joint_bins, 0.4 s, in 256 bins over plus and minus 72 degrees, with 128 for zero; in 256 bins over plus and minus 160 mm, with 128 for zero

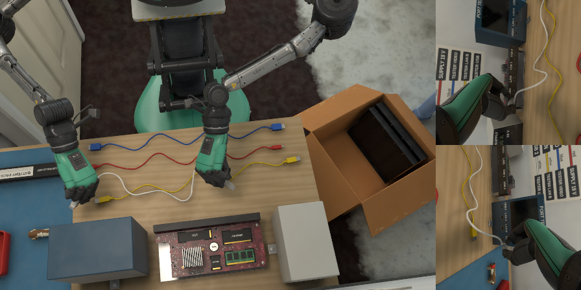R joints 64 63 -58 106 44 -51 -7, 613 -291 105, 43 -40 -81, 73 68 4, 3, tips 12 33 124, 16 57 125, 6 45 63, -10 43 56, -22 42 51. L joints 98 32 -100 101 35 -62 32, 613 62 103, 44 41 -80, -73 68 -6, 4, tips 13 -32 124, 16 -58 125, 6 -45 62, -10 -43 56, -22 -42 51. Torso joints 228. Base. Camera 883 12 1004, -37 5 -93, 13 99 0

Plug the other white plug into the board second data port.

130 133 127 119 170 144 76 0 128 128 128 128 128 128 128 128 128 128 128 128 128 128 128 128 124 128 123 136 150 106 0 129 121 125 129 135 124 128 128 128 128 128 128 128 128 128 128 128 128 128
